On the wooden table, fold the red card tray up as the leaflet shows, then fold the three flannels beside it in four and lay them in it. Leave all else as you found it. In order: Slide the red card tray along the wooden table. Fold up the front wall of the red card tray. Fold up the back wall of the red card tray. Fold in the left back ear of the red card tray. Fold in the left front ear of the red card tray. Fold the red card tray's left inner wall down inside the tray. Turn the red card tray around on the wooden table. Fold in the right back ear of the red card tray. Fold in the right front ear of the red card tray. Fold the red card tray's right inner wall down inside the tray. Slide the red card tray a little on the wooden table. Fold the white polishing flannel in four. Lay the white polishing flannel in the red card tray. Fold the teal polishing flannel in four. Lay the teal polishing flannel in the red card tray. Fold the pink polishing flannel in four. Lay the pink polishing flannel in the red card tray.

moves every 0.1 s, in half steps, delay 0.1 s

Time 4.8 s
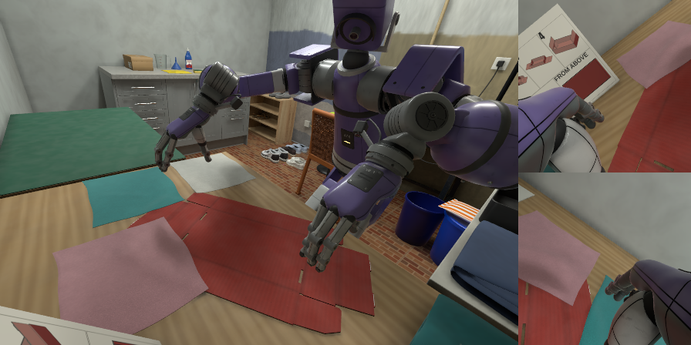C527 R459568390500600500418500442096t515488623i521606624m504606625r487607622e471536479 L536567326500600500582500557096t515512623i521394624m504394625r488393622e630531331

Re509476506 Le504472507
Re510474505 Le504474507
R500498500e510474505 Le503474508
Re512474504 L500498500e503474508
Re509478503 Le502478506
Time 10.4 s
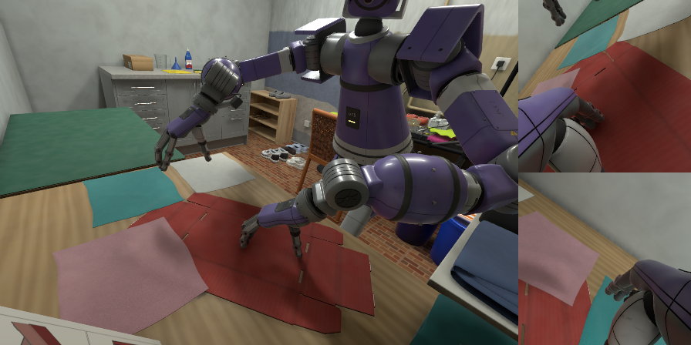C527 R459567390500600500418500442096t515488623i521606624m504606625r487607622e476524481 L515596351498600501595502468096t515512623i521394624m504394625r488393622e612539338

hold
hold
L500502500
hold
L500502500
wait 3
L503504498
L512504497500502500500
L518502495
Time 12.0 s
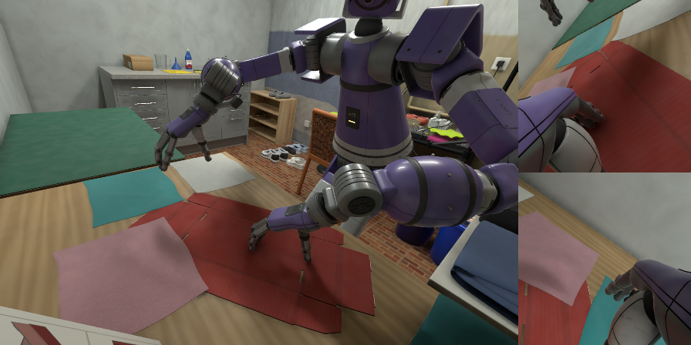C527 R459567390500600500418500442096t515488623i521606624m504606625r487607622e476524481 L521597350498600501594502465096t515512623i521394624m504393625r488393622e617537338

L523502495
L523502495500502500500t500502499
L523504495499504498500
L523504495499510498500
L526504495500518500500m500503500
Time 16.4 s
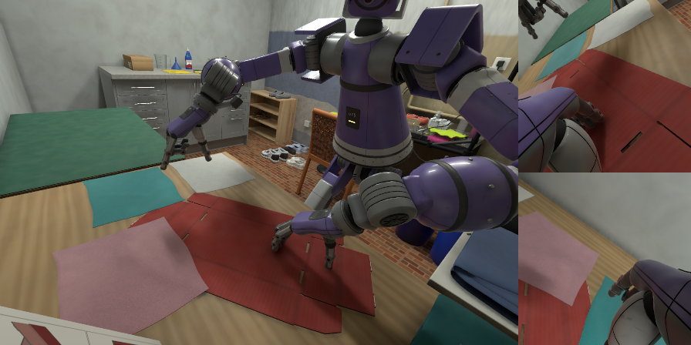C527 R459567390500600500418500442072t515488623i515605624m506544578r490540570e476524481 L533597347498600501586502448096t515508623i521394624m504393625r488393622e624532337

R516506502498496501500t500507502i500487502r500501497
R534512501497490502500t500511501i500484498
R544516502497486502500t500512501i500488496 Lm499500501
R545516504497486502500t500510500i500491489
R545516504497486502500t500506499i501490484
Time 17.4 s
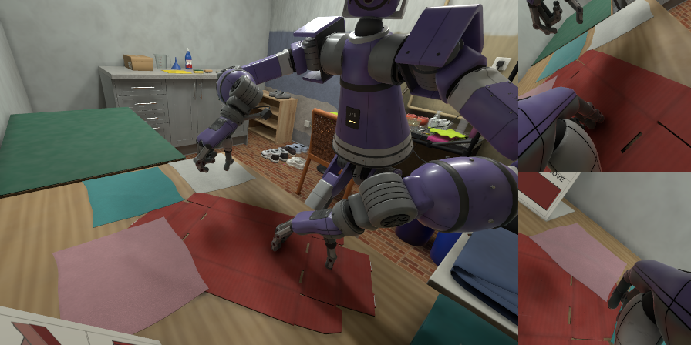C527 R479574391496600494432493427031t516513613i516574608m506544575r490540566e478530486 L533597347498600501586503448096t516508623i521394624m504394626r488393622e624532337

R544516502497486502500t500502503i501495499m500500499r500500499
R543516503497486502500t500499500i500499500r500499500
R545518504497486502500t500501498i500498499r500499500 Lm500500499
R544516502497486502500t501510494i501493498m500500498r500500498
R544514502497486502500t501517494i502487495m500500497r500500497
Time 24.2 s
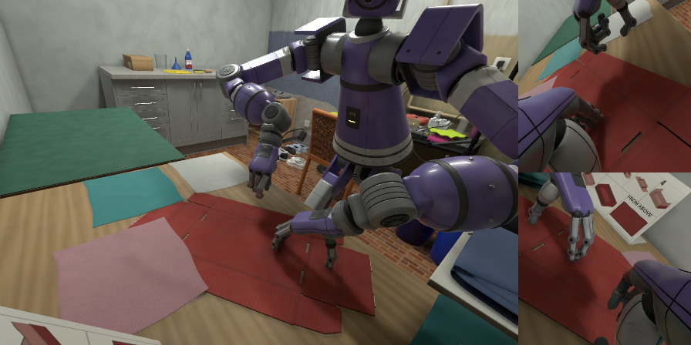C527 R510590390497600492468491406022t516521606i517573607m506544574r490540566e477528480 L533597347498600501586503448096t516509622i521394624m504394625r488393622e624531336

R499536496
R501536497
R498534497
R497520499
Re499498496
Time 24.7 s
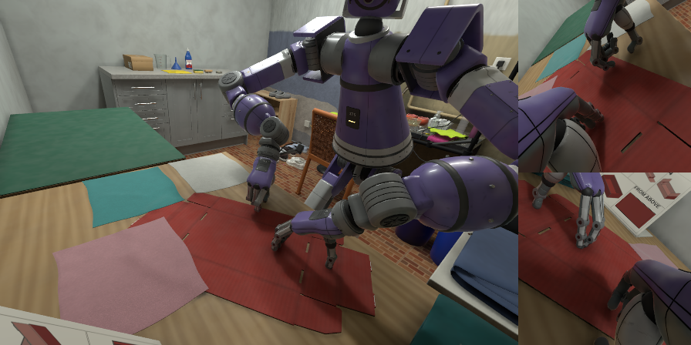C527 R510599389497600492468491406022t516521606i517573607m506544574r490540566e480534479 L533597347498600501586503448096t516509622i521394624m504394625r488393622e624531336

R500500500
hold
hold
R500504500 Lm500502500
R499508498
hold
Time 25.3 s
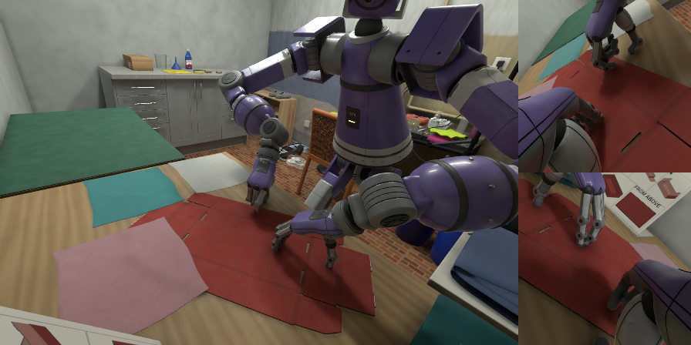C527 R510600389497600491468491406022t516521606i517573607m506544574r490540566e480534479 L533597347498600501586503448096t516509622i521394624m504394625r488393622e624531336

R500502500
hold
hold
R500502500
R500504500
R500504500 Lt499499501
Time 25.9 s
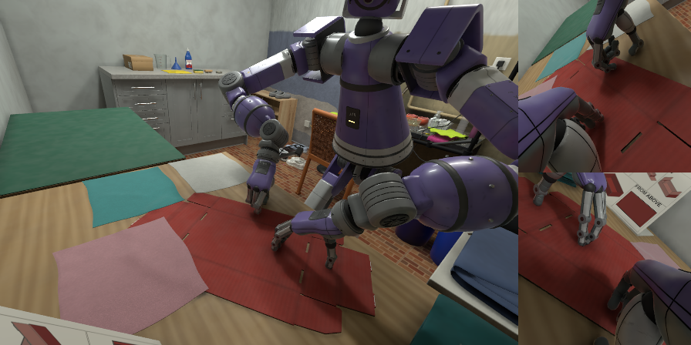C527 R510600389497600491468491406022t516521606i517573607m506544574r490540566e480534479 L533597347498600501586502448096t516509622i521394624m504394625r488393622e624531336

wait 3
R500502500
R500504500
Lm501501501
Rt501500500
hold
hold
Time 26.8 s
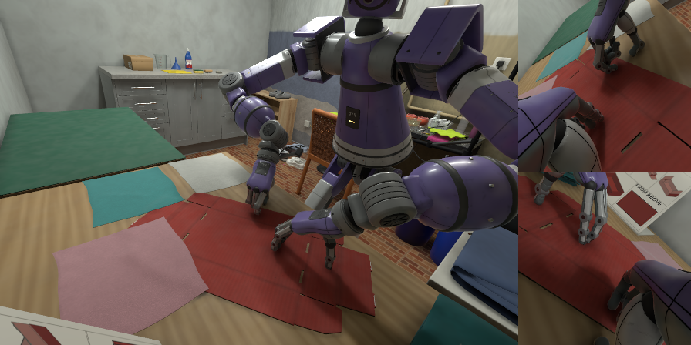C527 R510601389498600492468491406022t516521606i517573607m506544574r490540566e480535479 L533597347498600501586502449096t515508623i521394624m504394626r488393622e624531336

Rt501500501
hold
Lt500500499
Rt501499501
R499504498 Lm500501500
R498502494 Lt500500501m500500499
R497502492
R496502491
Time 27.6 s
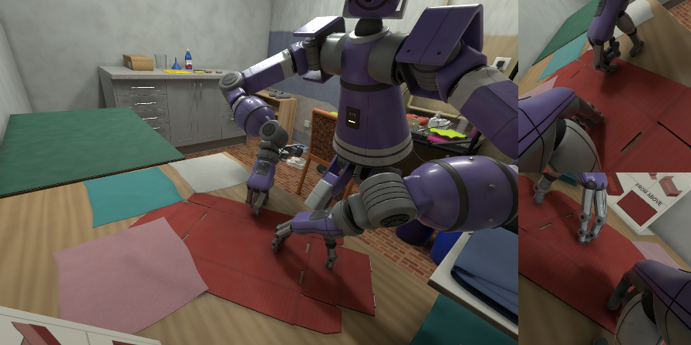C527 R509601389498600492468491406023t517521606i517573607m506544574r490540566e480535479 L533597347498600501586503449096t515509622i521394624m504394625r488393622e624531336

R496502491 Lm500499500
R498502489
R497502488
R495502489 Lt501500500
R496502491t499500500
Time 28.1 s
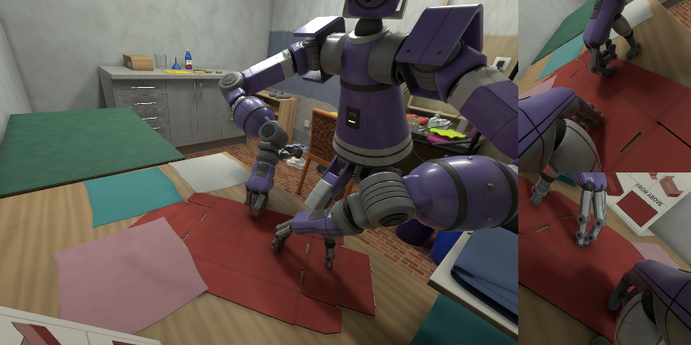C527 R509601386498600492468492406023t517520607i517573607m506544574r490540566e480535477 L533597347498600501586502448096t515508624i521394624m504394625r488393622e624531336

R496502491t499501500 Lt501500499m500500501
R496502491
Lt501500500
Lt500499501
R498502497
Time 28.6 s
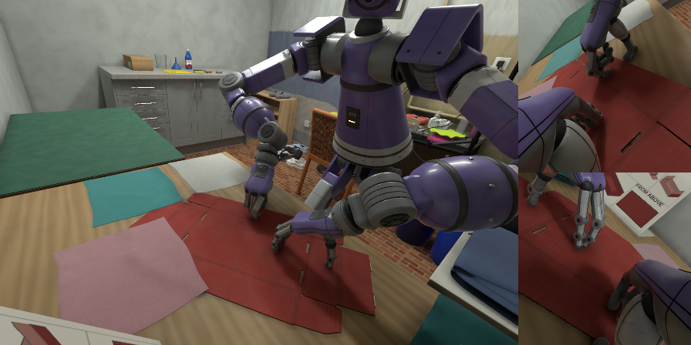C527 R508601385498600492468492406023t516520606i517573607m506544574r490540566e481535475 L533597347498600501586502448096t516508623i521394624m504393626r488393622e624531336

Lt500499500
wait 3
Rt501501500
hold
Rt501502500
Lm500500499
hold
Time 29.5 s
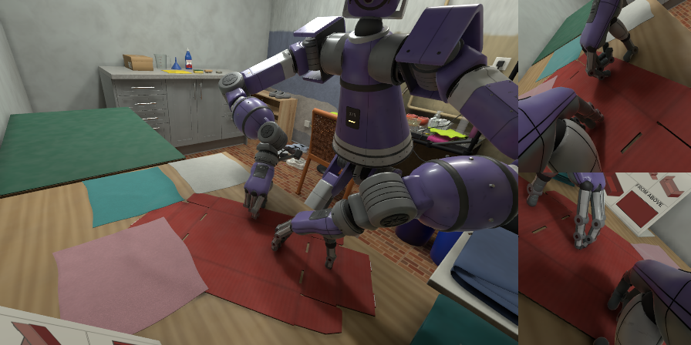C527 R508601385498600492468491406023t516521606i517573607m506544574r490540566e481535475 L533597347498600501586502448096t516508623i521394624m504394625r488393622e624531336

hold
hold
Lm500500501
hold
hold
hold
Rt501502500
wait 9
R498500497t501503500 Lm500499500
R498498497
R499496496
R499492496
R499490496
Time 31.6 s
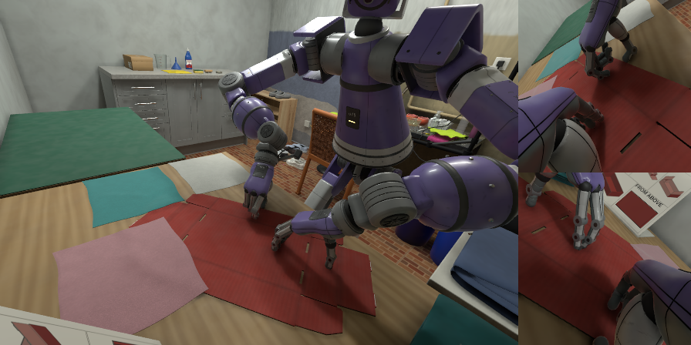C527 R508600384498600492468491406022t517521607i517573607m506544574r490540566e481534475 L533597347498600501586502448096t516508623i521394624m504393625r488393622e624531336

R498490497
R499490498t500499500 Lm501501499
R499490498t499498500
hold
Lm500500501
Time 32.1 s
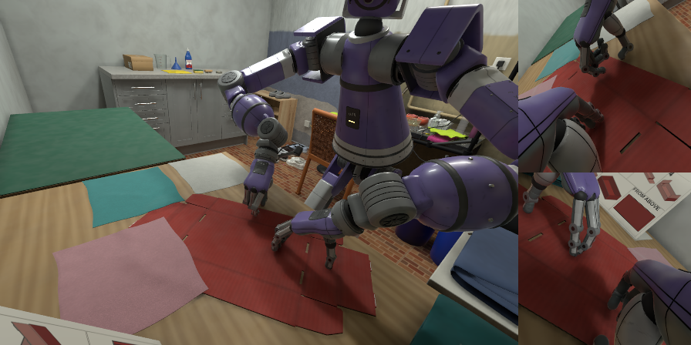C527 R508598383497600491468491406021t517522606i517573607m506544574r490540566e480533475 L533597347498600501586502448096t516508623i521394624m505394625r488393622e624531336

Rt500499500
hold
hold
Lm499499500
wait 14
Lm499499500
hold
Lt501499500
hold
hold
hold
hold
hold
Lm500499500
R498490501 L498498501
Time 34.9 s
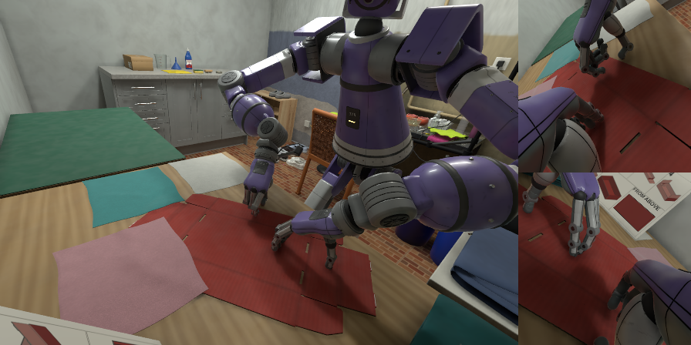C527 R508598384497600491468491406022t517521606i517573607m506544574r490540566e480533475 L533597347498600501586502448096t516508623i521394624m504393625r488393622e624531336

R497468509e487476506 L496484501
R491454523500502500500 L484476501500496500500t500501501
R480460542498510501500 L467480505499492498500t499503501m500501500
R469472556497518502500 L456492510499488498500t499503500
R464476559497520502500 L452496510499486498500t499503500
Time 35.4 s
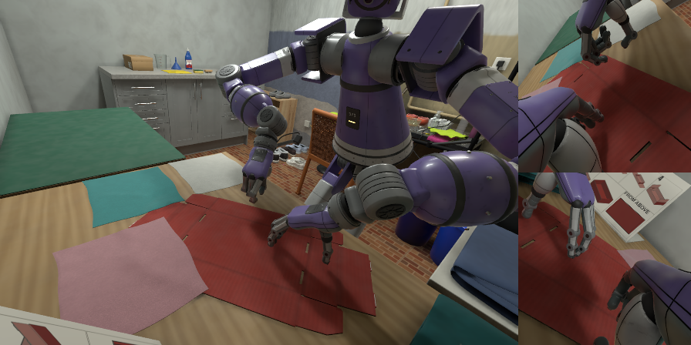C527 R505590389497600491464490407022t517521606i517573607m506544574r490540566e477528480 L529593348499600501587502451096t516509624i521394624m504393625r488393622e622531336

R464476559497518502500e497482562 L452496510500484500500
R466476558497518502500e499478560 L452494510500484500500
R466476558497520502500e503480563 L452496510500486500500
R467476560497520502500e508482564 L452496510499486498500
R467476560497518502500e510480563 L459496507497488499500
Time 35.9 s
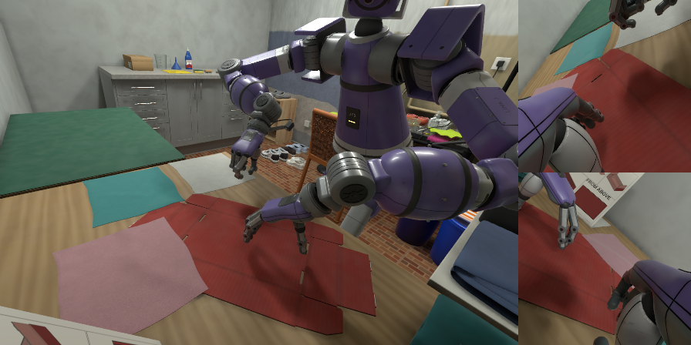C527 R496583405493599488448486416022t517521606i517573607m506544574r490540566e477524498 L516592351499600501593501464096t515512623i521394624m504394625r488393622e611536337

R466476561498518504500e511478564 L476498504
R471480550498516504500e512482552 L494500502500498500500
R485488524
R496498505500502500500
hold
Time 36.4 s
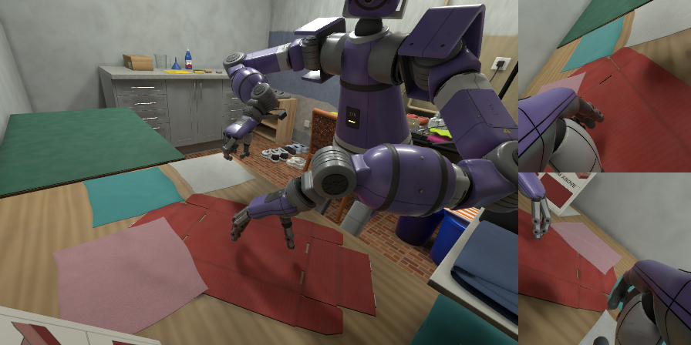C527 R488577418489598486437482424022t517521606i517573607m506544574r490540566e480519512 L510592352500600500595500469096t515512623i521394624m504394625r488393622e606538337

hold
Lt500501500i500499500
Lt500505498i500493497m500497498r500499500
Lt500513494i500487493m500489494r500493496
Lt501519488i500481487m500485490r500487492
Lt500518487i500481486m500480485r500484489
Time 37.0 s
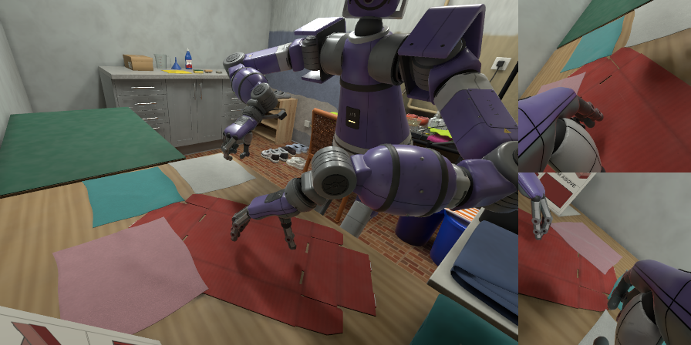C527 R488577418489598487437482424022t517521606i517573607m506544574r490540566e480519512 L510592352500600500595500469096t515520620i521388621m504387622r487390620e606538337

Lt501512489r500484488
Lt500506494i500493493m500491493
Lt498503497r500493494
Lt499501498
Li500499499r500498498
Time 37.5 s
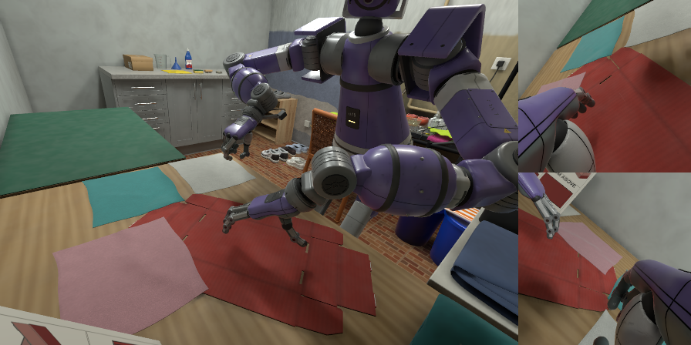C527 R488577418489598487437482424022t517521606i517573607m506544574r490540566e480519512 L510592352500600500595500469096t515536607i521371608m504370609r487371606e606538337

L499500498 B499500500
L496500498 B498501500
L493500500 B497501500
L492500498 B495502500
L488500496 B494502500
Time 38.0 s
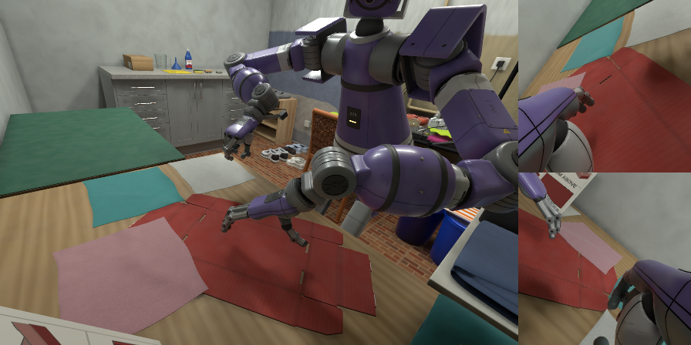C527 R489577418489598487437482424022t517521606i517573607m506544574r490540566e481519512 L510592352500600500595500469096t515536606i521370607m504370609r487369604e606538338

L485500495 B493502500
L483500496 B492503500
L481500496 B491503500
L481500493 B490503500
L477500494 B489504500
